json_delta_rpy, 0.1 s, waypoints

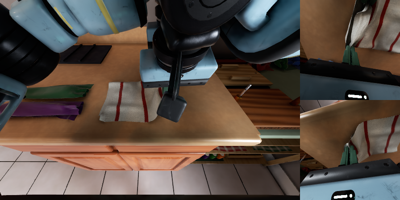R 419 -47 973, 30 -6 -95, -1 100 -6, 3. L 537 -56 980, 10 -7 -99, 2 100 -7, 2. Base. Head 0 49. Camera 236 0 1157, 66 0 -75, 0 -100 0

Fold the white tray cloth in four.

{"right": {"position": {"x": 0.0, "y": 8.2, "z": 7.8}, "rotation": {"roll": -1.0, "pitch": -0.5, "yaw": 0.0}, "grip": 0.04}, "left": {"position": {"x": 1.4, "y": 8.5, "z": 11.8}, "rotation": {"roll": -1.0, "pitch": 0.0, "yaw": 0.0}, "grip": 0.00}, "base": {"forward": 0.3, "left": -0.1, "turn_left": 0.0}, "head": {"pan": 0.1, "tilt": 0.0}}
